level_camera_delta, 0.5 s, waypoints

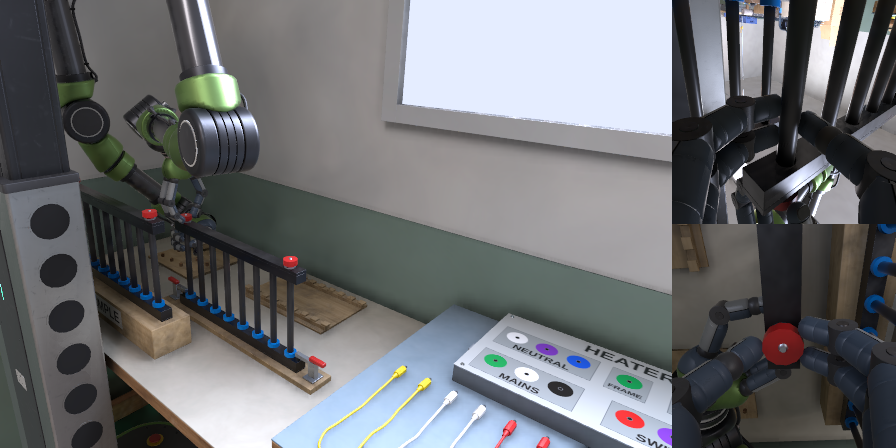R -337 371 1071, 0 100 -1, -61 -1 -79, 23, tips 0 -22 144, 12 18 146, -12 18 146. L -340 444 1075, 2 0 -100, 100 0 2, 7, tips 0 16 145, 12 -9 145, -12 -8 145. Base. Camera 619, 1 34 94, 100 -3 0

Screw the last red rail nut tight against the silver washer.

R500500500501411501499t500501500i500500500m500500500 L500500500500500500493t500477490i500518491m500523487 B500500500
